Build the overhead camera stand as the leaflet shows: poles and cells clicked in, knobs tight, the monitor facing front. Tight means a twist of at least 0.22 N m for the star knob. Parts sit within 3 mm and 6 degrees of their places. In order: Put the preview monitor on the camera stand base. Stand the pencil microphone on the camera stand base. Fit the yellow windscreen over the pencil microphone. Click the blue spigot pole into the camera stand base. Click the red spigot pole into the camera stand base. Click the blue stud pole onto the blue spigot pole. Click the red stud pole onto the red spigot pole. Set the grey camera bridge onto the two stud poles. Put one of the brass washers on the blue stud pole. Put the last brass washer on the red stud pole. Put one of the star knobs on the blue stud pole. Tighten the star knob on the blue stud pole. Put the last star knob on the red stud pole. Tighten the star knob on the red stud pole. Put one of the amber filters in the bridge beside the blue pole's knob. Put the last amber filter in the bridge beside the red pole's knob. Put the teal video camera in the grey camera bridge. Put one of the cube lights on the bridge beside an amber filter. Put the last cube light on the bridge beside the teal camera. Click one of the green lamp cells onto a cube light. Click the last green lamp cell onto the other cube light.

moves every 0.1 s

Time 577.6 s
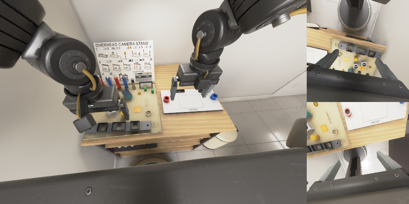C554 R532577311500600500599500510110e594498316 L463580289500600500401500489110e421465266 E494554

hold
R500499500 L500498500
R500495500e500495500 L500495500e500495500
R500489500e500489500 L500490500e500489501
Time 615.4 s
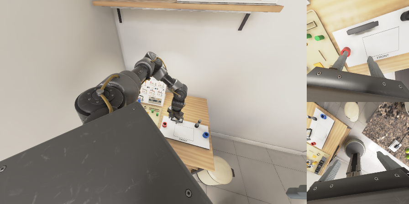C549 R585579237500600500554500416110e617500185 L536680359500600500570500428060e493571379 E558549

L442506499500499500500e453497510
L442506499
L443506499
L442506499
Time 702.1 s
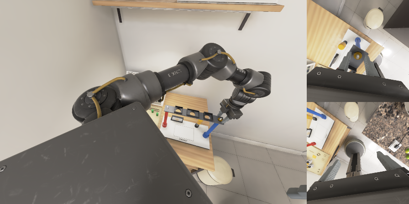C549 R585579237500600500554500416110e617499184 L606638337500600500507500400040e548547340 E558549

L497450500
L488457498
L474472497e479472520
L459492496e470478530
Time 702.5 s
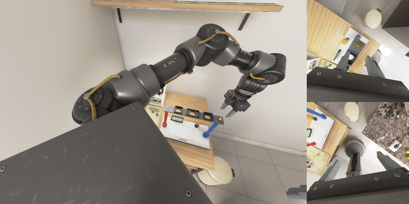C549 R585579238500600500554500416110e617499185 L601621337500600500507500400048e543534346 E558549

L449507496
L443516495
L442518494
L443519494
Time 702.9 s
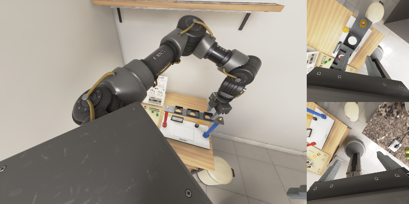C549 R585579237500600500554500416110e617499184 L579626334500600500507500400048e529533359 E558549

L443519493
L443519494
L443519497e471510520
L443520500500499501500
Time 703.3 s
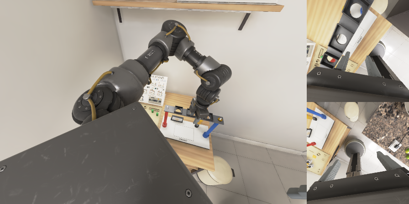C549 R585579238500600500554500416110e617499184 L556634333500600500507500400048e516538369 E558549

L444520502
L444520504
L446520506
L446521509
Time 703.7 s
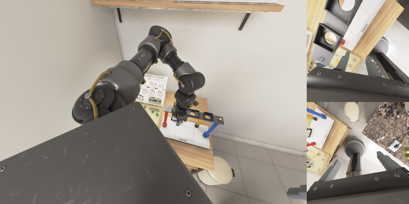C549 R585579237500600500554500416110e617499184 L533642334500600500508501400048e502544377 E558549

L446522512
L446522515500500500500
L447522517
L448522519
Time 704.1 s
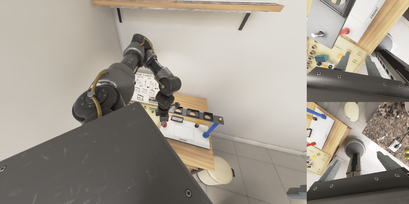C549 R585579237500600500554500416110e617499184 L511651340500600500508500400048e479554383 E558549

L450522521
L451522523
L451523524e423512489
L451523524e425510483
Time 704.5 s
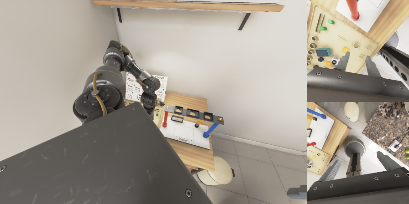C549 R585579237500600500554500416110e617499184 L491661349500600500508500400048e449560381 E558549

L452522525e435503480
L451522526
L452522525
L451522524
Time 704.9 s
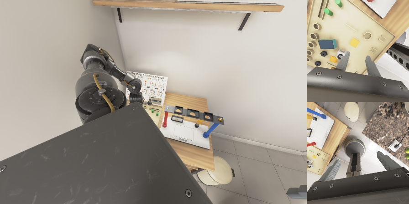C549 R585579237500600500554500416110e617499184 L471670359499600500508500400048e426560372 E558549

L452522524
L451522525
L452522525
L451523525500499500500
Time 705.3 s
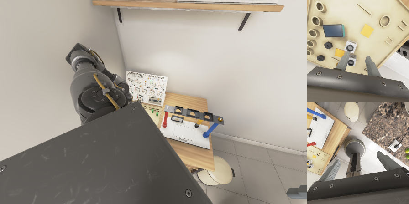C549 R585579237500600500554500416110e617499184 L450679369500600500508500400048e417557367 E558549

L452523525
L452522525
L452522525
L453521524
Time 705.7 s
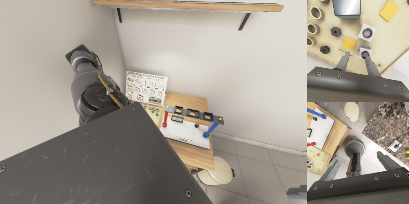C549 R585579237500600500554500416110e617499184 L430689379500600500509500400048e418559368 E558549

L455521523
L465520518e514522505
L477521511e510524502
L488517504e505521500
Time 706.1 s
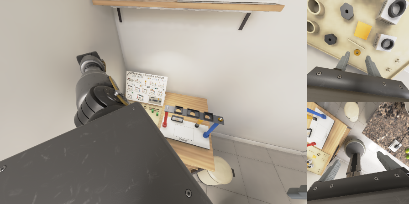C549 R585578237500600500554500416110e617499184 L416697387500600500508500400048e423567370 E558549

L496509500
L500502500
L499499499
R500500500
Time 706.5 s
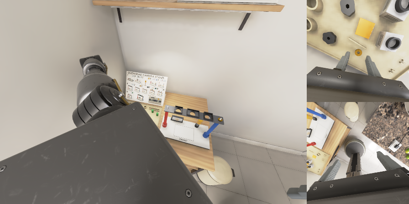C549 R585579237500600500554500416110e617499184 L415700387500600500508500400048e424570370 E558549

R500500500 L500501500
L500509500
L500518499
L500520498
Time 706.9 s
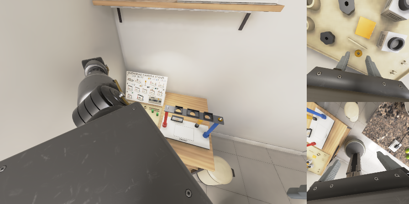C549 R585579238500600500554500416110e617499184 L415703387500600500509500400048e426573370 E558549

L500517499
L500510500
L500504499
hold
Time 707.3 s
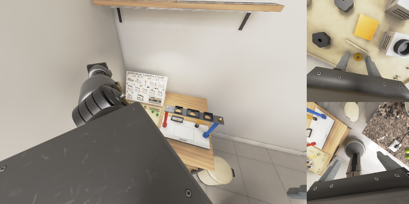C549 R585579237500600500554500416110e617499184 L414708387500600500508500400048e428578370 E558549

L500499500500500499460
L500500500500500499460
L500500500500500500460
L500500500500500500462
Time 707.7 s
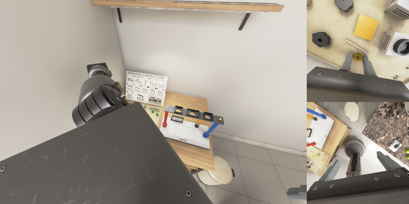C549 R585579237500600500554500416110e617499184 L414708387500600500508500400024e427579370 E558549

hold
hold
L500498499
L500492499
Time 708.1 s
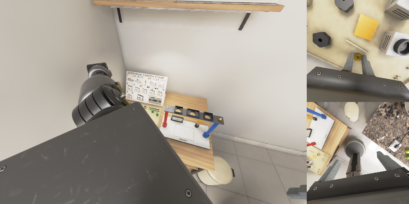C549 R585579237500600500554500416110e617499184 L414708387500600500508500400024e427578370 E558549

L500487500
L500489500
hold
hold
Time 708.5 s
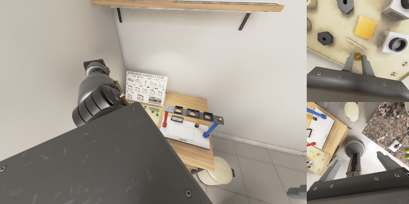C549 R585579238500600500554500416110e617499184 L414704387500600500509500400024e426574370 E558549

hold
L504484499
L511467495
L525462488
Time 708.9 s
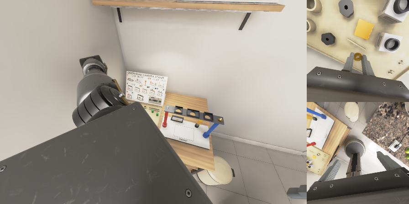C549 R585579237500600500554500416110e617499184 L416698386500600500509500400024e423567369 E558549

L538469480
L547475477
L550479476
L550482476
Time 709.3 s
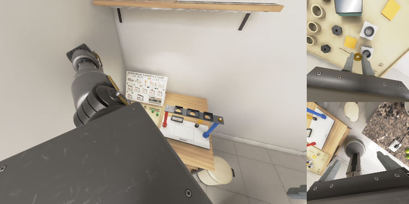C549 R585579238500600500554500416110e617499185 L434687378500600501508501400024e418557368 E558549

L550482476
L550482477
L551480476
L551479477
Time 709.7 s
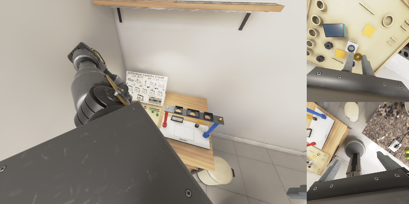C549 R585579237500600500554500416110e617499184 L455679368501600500509500400024e420557369 E558549

L550477480
L549475483
L549472485500501501500
L548468488
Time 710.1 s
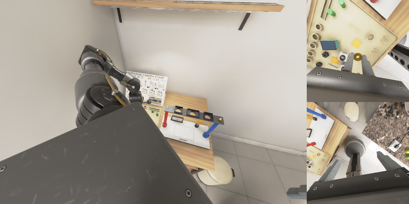C549 R585579237500600500554500416110e617499184 L475669360501600500508500400024e427562373 E558549

L546466491e533507515
L545464494
L545462497
L543460499e540494513
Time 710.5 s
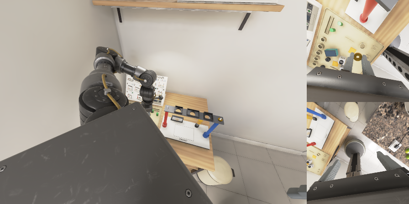C549 R585579238500600500554500416110e617499184 L494654358500600501508501400024e441564378 E558549

L541458501e540483512
L540457503e539476510
L539457504e538469508
L537459503e536466505
